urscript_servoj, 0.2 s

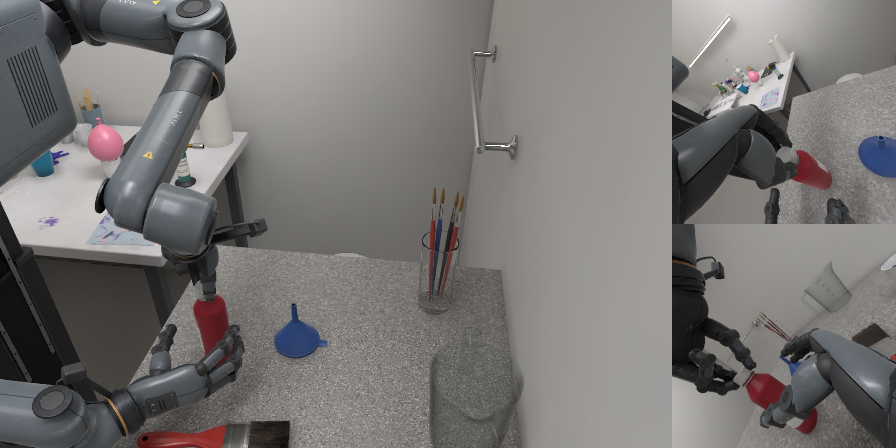R joints -21 24 -4 107 115 -51 -8, 413 -126 107, -3 100 -4, 100 3 0, 86, tips 17 -4 124, 28 98 125, 6 98 125, -17 98 121. L joints 91 10 -91 84 111 -103 -146, 408 -69 161, 0 1 -100, 54 -84 -1, 21, tips 17 -26 123, 25 -63 124, 6 -64 124, -14 -42 56. Torso joints 845. Camera 731 -657 711, -16 81 -57, 98 17 -3
servoj([-0.3736, 0.4137, -0.0615, 1.8697, 1.9989, -0.8871, -0.1316]) # right
rq_move(27) # right
set_thumb([0.017, -0.004, 0.124]) # right
set_index([0.028, 0.098, 0.125]) # right
set_middle([0.006, 0.098, 0.125]) # right
set_ring([-0.017, 0.098, 0.121]) # right
servoj([1.5826, 0.1675, -1.5882, 1.4614, 1.9394, -1.8061, -2.5567]) # left
rq_move(199) # left
set_thumb([0.017, -0.026, 0.123]) # left
set_index([0.025, -0.063, 0.124]) # left
set_middle([0.006, -0.064, 0.124]) # left
set_ring([-0.014, -0.042, 0.056]) # left
set_torso([0.845])

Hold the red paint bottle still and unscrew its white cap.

servoj([-0.3726, 0.4139, -0.0613, 1.8695, 1.9988, -0.8869, -0.1300]) # right
set_middle([0.006, 0.099, 0.125]) # right
set_ring([-0.018, 0.098, 0.121]) # right
servoj([1.5794, 0.1666, -1.5909, 1.4588, 1.9383, -1.8028, -2.5564]) # left
rq_move(239) # left
set_thumb([0.021, -0.056, 0.112]) # left
set_index([0.024, -0.048, 0.119]) # left
set_middle([0.006, -0.050, 0.118]) # left
set_ring([-0.013, -0.042, 0.056]) # left
